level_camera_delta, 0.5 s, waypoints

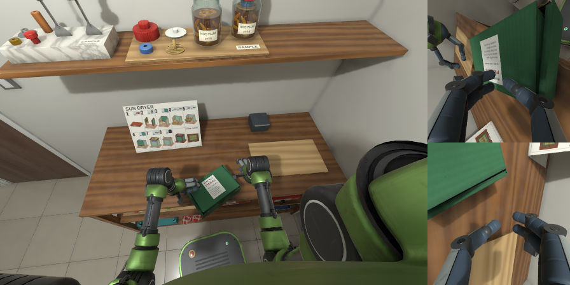R 146 829 393, -21 75 62, -22 -66 72, 20, tips 0 -6 145, 12 31 147, -12 31 147. L -85 811 280, 74 64 22, -57 76 -31, 12, tips 0 15 146, 12 -14 147, -12 -14 147. Base. Camera 939, 0 83 56, 100 0 0

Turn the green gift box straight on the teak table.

R504533505505415508500t500500499i500500500m500500500 L453522424510483505499t500500500i500500500m500500500 B500500500
